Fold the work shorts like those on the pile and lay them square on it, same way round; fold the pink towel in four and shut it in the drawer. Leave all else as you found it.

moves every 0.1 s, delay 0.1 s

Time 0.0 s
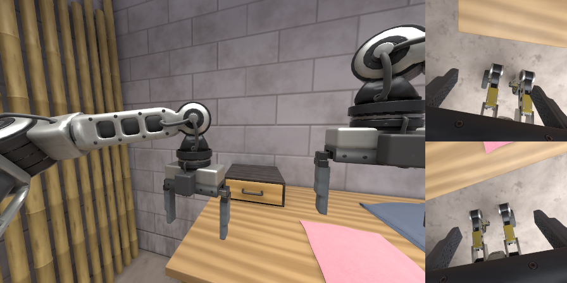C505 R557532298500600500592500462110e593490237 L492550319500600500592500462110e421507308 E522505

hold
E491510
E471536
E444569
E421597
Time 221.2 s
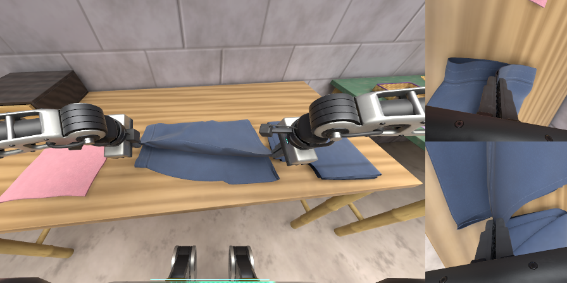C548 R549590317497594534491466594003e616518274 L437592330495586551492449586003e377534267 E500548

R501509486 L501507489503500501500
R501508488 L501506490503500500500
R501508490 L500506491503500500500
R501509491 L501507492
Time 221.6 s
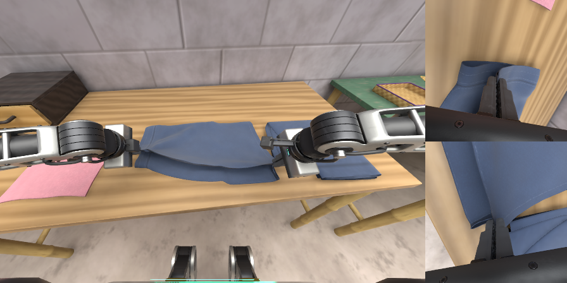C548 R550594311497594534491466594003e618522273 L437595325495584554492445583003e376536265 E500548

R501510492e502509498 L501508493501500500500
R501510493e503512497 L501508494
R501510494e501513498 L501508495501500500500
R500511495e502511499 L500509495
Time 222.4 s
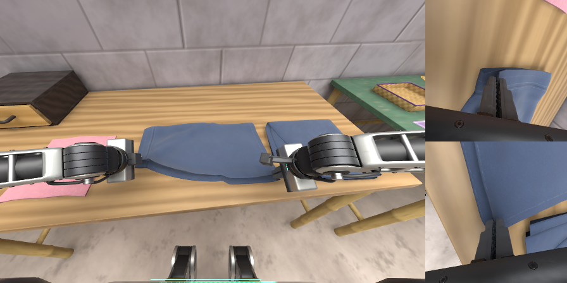C548 R550601306497594534491466594003e619529271 L438601321495582557492443582003e376538263 E500548

hold
R501501495497498499500 L500500497498500500500
R502501491493495498500 L499500493496500500500
R503500490492494497500 L499500493495500500500
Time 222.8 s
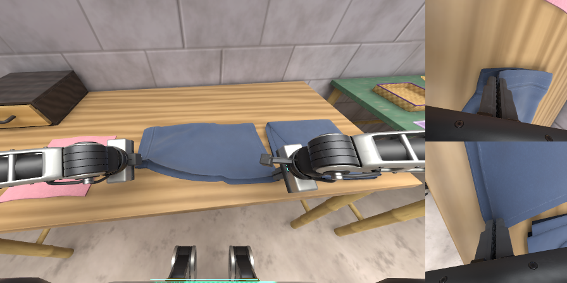C548 R550602305497595531489469594003e619529271 L438602320495583555492445583003e376538263 E500548

R502500491492495498508 L500500494494500499508
R501501493494497498500 L500500495495500499500
R500500495496498499511 L500499496496500500511
R499500496496498499500 L500499496496500500500
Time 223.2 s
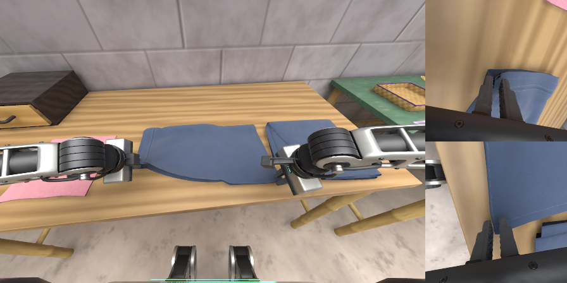C548 R551602302498598521482479596022e619528272 L437602317495587549492451587022e375537262 E500548

R500500496496499499500 L500499496496500499500
R500500493495498499500 L500500493494500499500
R500500490493498499500 L501500490491500499500
R500500487492498499500 L501500487490500499500
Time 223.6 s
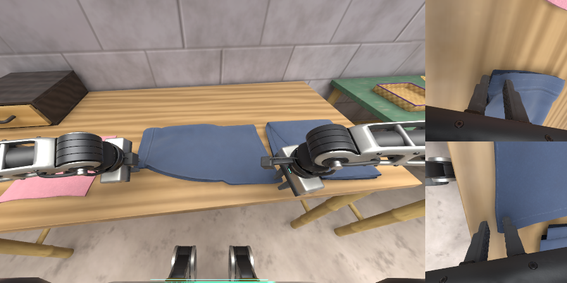C548 R551602299499599514479486597022e618527273 L438601315496591542491458590022e375536262 E500548

R500500486492498499503 L501500486490500499503
R500500487492497499500 L501500486490500499500
R500499491493497499505 L500499489490500499506
R500494497496495500500 L501495494490498499500
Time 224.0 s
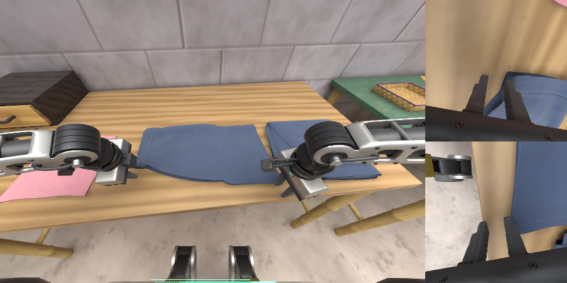C548 R551602294500600503475497597030e618527273 L438601309497596528491472596030e375536263 E500548

R501488503498493500505 L501489497491497499505
R503479508499492500500e501487497 L502483499491496499500
R504470511500492500505 L502477500491496498505
R504462515501491500500 L503472501491496498500
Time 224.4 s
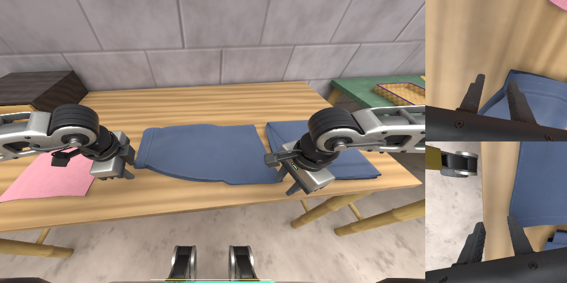C548 R551595295500600500465500594040e618524273 L438596308498599514486486598040e376534265 E500548

R505461517500492500500 L503470502492496499500e503488510
R503475512500495500500 L502481501e503490507
L501493500
L500500500
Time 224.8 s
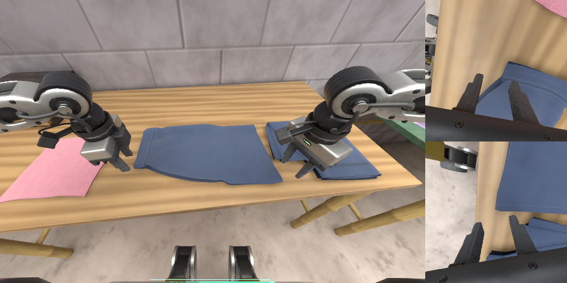C548 R553582301500600500457500590040e618519271 L439586308499600505482495598040e378530268 E500548

R500500500
L500500500
R500496500 L500496500
R500489500e499489500 L500489500e500490499
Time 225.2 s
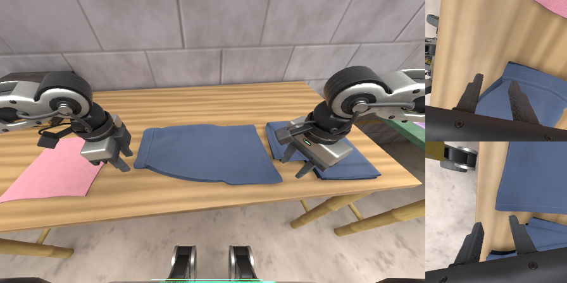C548 R553582301500600500457500590040e618519271 L439586308499600505482494598040e378530268 E500548

R500481500e499481500 L500482500e500482499
R500476500e500477500 L500476500e500478500
R500477500e500478500 L500476500e500478500
R500477500e500478501 L500477500e500478500
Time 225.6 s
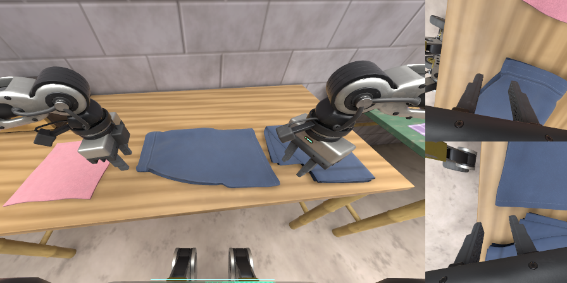C548 R553581301500600500457500590040e618519271 L439584309499600506482494598040e378530268 E500548

R500478500e500478501 L500478500e500478500
R500478500e500477501 L500478500e500478500
R500478500e500477500 L500478500e500477500
R500478500e500477501 L500478500e500477500
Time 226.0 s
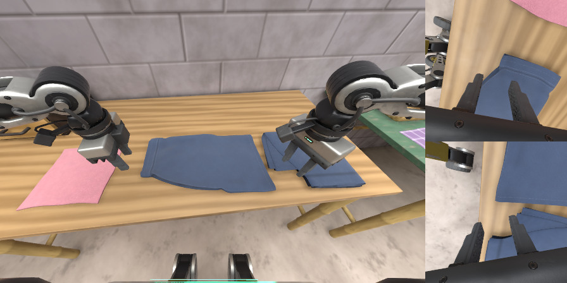C548 R553581301500600500457500590040e618519271 L439584308499600506482494598040e378531268 E500548

R500478500e500477501 L500478500e500477500
R500482500e499478501 L500482500e500478500
R500488500e499484501 L500488500e500484500
Le500493500
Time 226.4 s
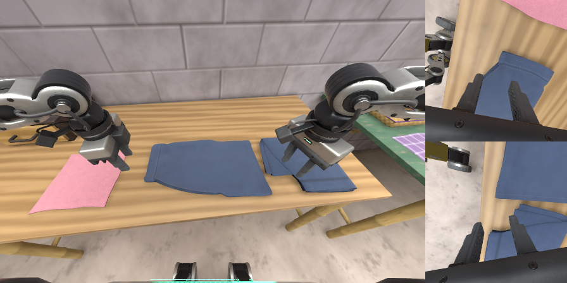C548 R553582301500600500457499590040e618519271 L439586308499600506482494598040e378530268 E500548

hold
hold
hold
hold
B501500497
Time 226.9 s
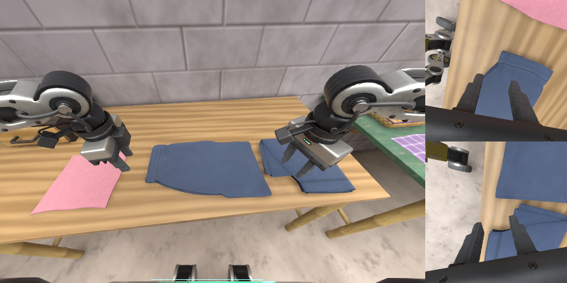C548 R553582301500600500457500590040e618518271 L439586308499600506482494598040e378530268 E500548

B506500486
B512500468
B518499454
R501500500 B519499451
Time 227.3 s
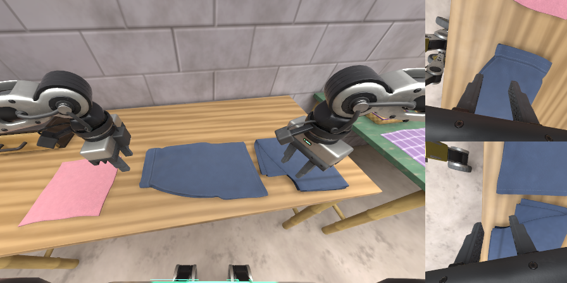C548 R553582301500600500457500590040e618518272 L439586309499600506482494598040e377530265 E500548

L501500501 B516499460
B509500477
hold
R499500500 L499499498500500499500
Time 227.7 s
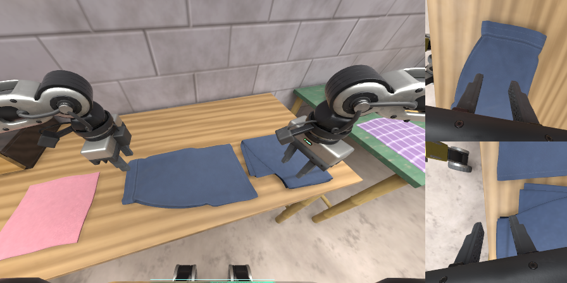C548 R553582300500600500457500590040e618518271 L439586309499600505482495598040e378529268 E500548

R499500500
L500500500
hold
hold
R499501504500492500500 L503501499500497500500
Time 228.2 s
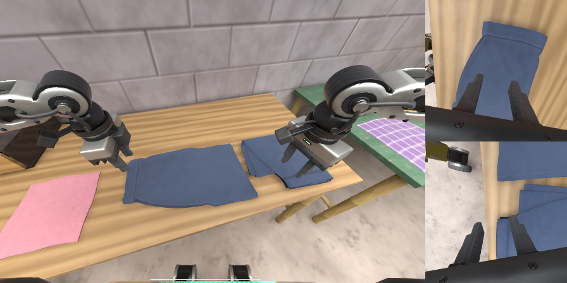C548 R553582301500600500457500590040e618518271 L439586308500600505482495598040e378530268 E500548

R498502509500485500500 L506502497500494500500
R498503512500482500500 L508503497499494500500
R498503512500481500500 L508503497499494500500
R498503511500481500500 L508503497500493500500
